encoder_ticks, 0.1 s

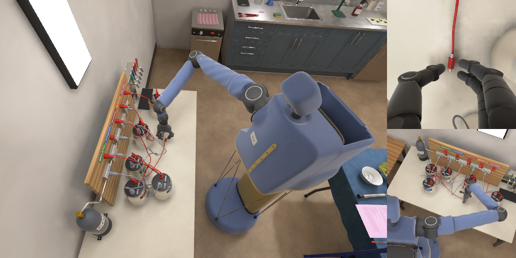R joints 58 74 -88 108 -65 -17 144, 541 -537 57, -1 1 -100, 91 -40 -1, 28, tips 0 -26 176, 15 24 178, -15 24 178. Torso joints 815. Base. Camera 657 349 1460, -21 -53 -82, -95 29 6
2708,2892,1046,3281,1312,1859,3688,28,0,-26,176,15,24,178,-15,24,178,815,0,0,2048

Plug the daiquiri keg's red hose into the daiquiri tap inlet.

2697,2875,1046,3270,1321,1851,3719,28,0,-26,176,15,24,178,-15,25,178,815,0,0,2048
